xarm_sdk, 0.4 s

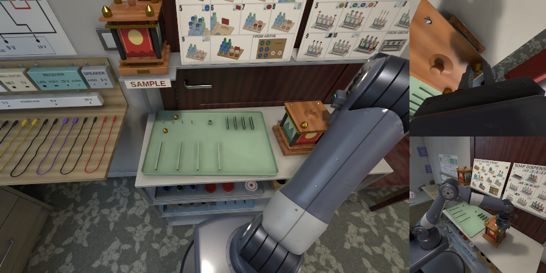R 454 -379 195, 0 0 -100, -43 -90 0, 24. Base. Camera 16 148 691, 62 -3 -78, -6 -100 0
arm.set_servo_cartesian([454.3, -379.2, 194.5, -179.9, 0.0, -25.2])
arm.set_gripper_position(182)
base.move(0.0, 0.0, 0.0)

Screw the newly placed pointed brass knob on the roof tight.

arm.set_servo_cartesian([454.9, -379.5, 194.2, -179.7, -0.1, -74.7])
arm.set_gripper_position(137)
base.move(0.0, -0.1, 0.0)
